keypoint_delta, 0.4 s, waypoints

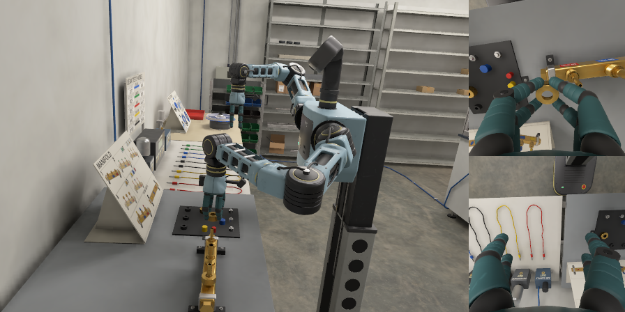R 28 340 1577, 0 100 0, 0 0 -100, 112, tips 19 -66 131, 19 66 131, -19 66 131, -19 -66 131. L -30 511 1015, 0 100 1, -12 1 -99, 6, tips 20 10 129, 19 -12 130, -19 -15 130, -19 16 131. Base. Camera 639, 2 30 95, 100 -7 0

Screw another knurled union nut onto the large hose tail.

R500500499500499501500500501 L493480391509500506487500491t499491496i500516492m500519492r500483492 B500500500
